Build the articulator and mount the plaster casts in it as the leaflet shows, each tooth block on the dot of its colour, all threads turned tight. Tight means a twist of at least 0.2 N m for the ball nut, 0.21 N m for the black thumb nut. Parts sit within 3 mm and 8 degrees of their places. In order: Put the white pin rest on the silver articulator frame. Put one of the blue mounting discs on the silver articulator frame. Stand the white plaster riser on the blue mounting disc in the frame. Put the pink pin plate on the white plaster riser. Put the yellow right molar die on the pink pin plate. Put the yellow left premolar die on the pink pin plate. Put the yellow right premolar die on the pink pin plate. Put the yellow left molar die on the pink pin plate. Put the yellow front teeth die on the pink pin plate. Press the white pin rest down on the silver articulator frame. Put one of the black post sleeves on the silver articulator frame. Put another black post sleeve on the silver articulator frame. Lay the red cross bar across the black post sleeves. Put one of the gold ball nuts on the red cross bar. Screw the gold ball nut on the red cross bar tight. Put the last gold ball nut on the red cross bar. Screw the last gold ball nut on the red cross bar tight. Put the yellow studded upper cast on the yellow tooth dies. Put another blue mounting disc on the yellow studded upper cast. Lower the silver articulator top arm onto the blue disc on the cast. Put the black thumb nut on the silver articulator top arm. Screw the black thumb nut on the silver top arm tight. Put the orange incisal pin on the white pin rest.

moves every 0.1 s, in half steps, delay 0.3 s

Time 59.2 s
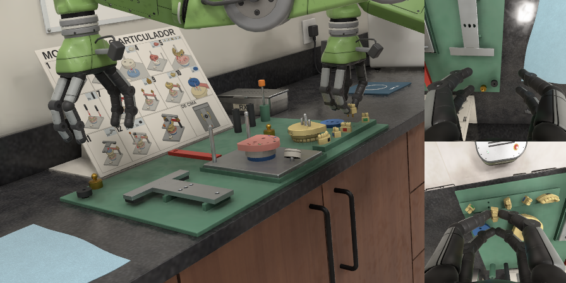C514 R558560542494600507425500434009t518487646i518512646m482506646r482494646e629523509 L446543474500600500433500425080t518548647i518452647m482452647r482548646e518499450

R411486437
R411492437500498500500
R412496438
R416498440
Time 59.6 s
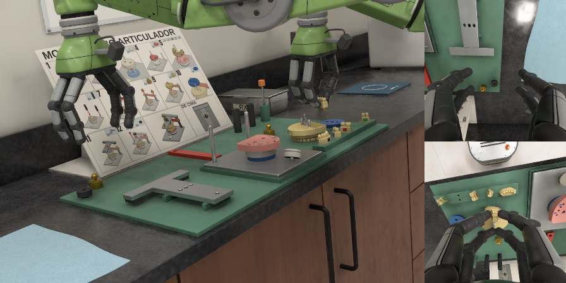C514 R539554530495600507424501434009t518487646i518512646m482506646r482494646e613519510 L446543474500600500433500425080t518548647i518452647m482452647r482548646e518499450

R426500447
R438500458
R459500470
R476500481
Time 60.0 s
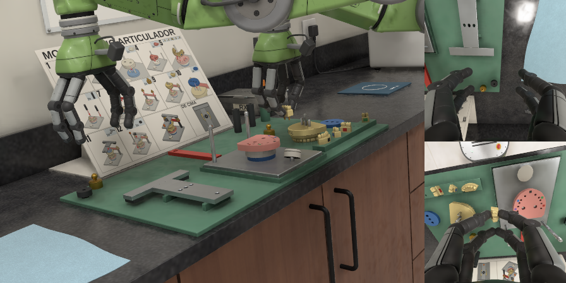C514 R521554517496600507425502434009t518487646i518512646m482506646r482494646e597515507 L446543474500600500433500425080t518548647i518452647m482452647r482548646e518499450

R490500493497500501500
hold
R504500500499500502500
hold
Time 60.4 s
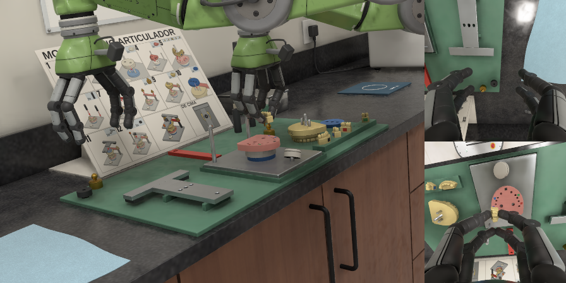C514 R514554513496600507425502434009t518487646i518512646m482506646r482494646e591513506 L446543474500600500433500425080t518548647i518452647m482452647r482548646e518499450

hold
L503498499
hold
R504498502
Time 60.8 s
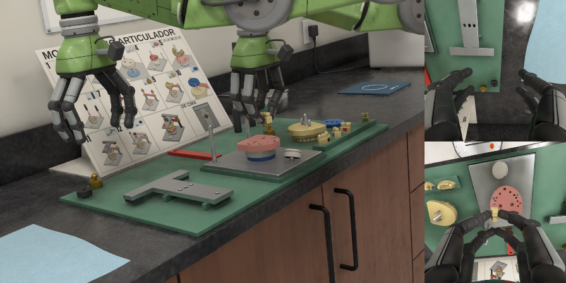C514 R514554513495600506425501434009t518487646i518512646m482506646r482494646e591514506 L446543474500600500433500425080t518548647i518452647m482452647r482548646e518499450

hold
R504504502499502502500
R504510502496502503500
R504516502
R504518502499502502500
R504518500
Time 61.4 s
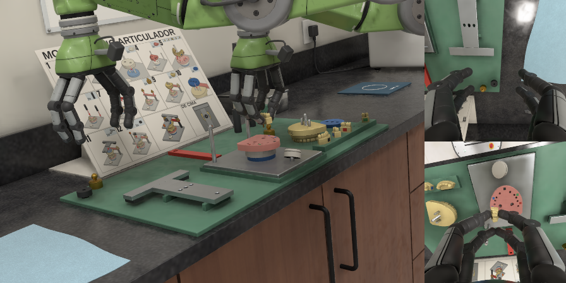C514 R514555513495600505424500435009t518487646i518512646m482506646r482494646e592515506 L446543474500600500433500425080t518548647i518452647m482452647r482548646e518499450

R504516500
hold
hold
R503498499
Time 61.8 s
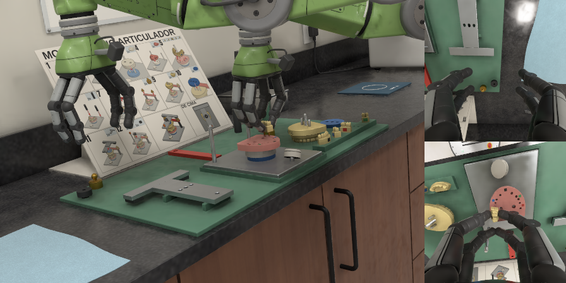C514 R514559513494600505424499435009t518487646i518512646m482506646r482494646e593516506 L446543474500600500433500425080t518548647i518452647m482452647r482548646e518499450

hold
R503500499
R504506502
R504510502
hold
R503502499
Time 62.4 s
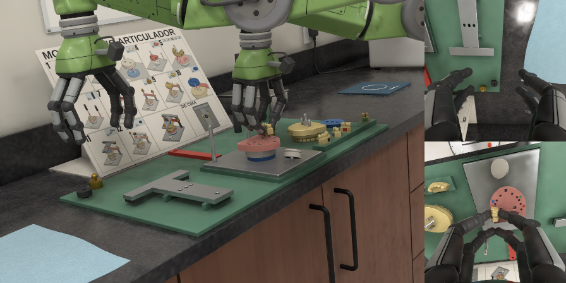C514 R514560513494600505424499435009t518487646i518512646m482506646r482494646e593517506 L446543474500600500433500425080t518548647i518452647m482452647r482548646e518499450

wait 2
Rt500505499i500492497m500494498r500506498
Rt500502499i500497499m500498499r500502499
Rt500499500i500501500m500501500r500499500
Rt500499500m500501500r500499500
Rt500498500i500502500m500502500r500498500
Rt500498500i500503500m500502500r500498500
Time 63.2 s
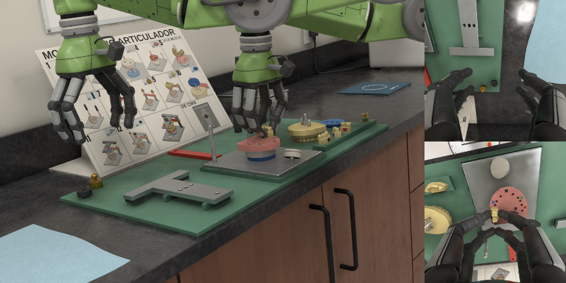C514 R514561513494600505424499435011t518485647i518513646m482507646r482492646e593517506 L446543474500600500433500425080t518548647i518452647m482452647r482548646e518499450

Rt500494500i500507501m500507500r500493500
Ri500508501m500510500r500490500
Rt500497500i500509501
Rt500501500i500508501m500506501
Ri500508501
hold
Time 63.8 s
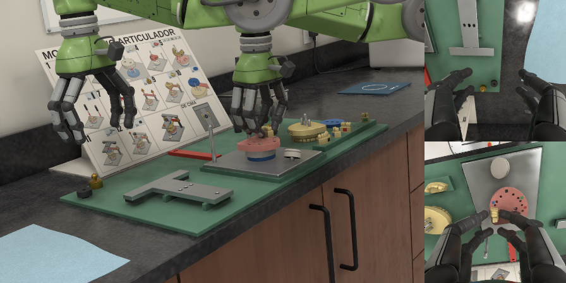C514 R514561513494600505424499435020t518479647i518516646m482514646r482485646e593517506 L446543474500600500433500425080t518548647i518452647m482452647r482548646e518499450

Ri500507502m500501500
hold
Ri500506503
R504498502
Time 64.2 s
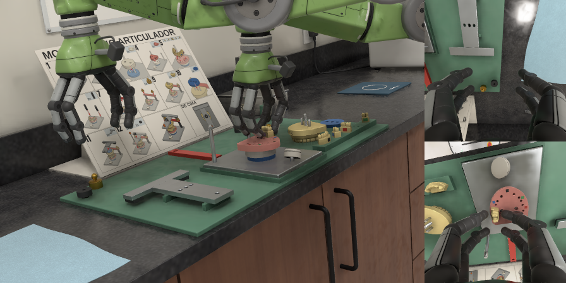C514 R514562513494600505424499435021t518481647i518518645m482518647r482482646e593517506 L446543474500600500433500425080t518548647i518452647m482452647r482548646e518499450

R504484502
R504470502
R504456502500498500500i500498500
R509454504i500495499
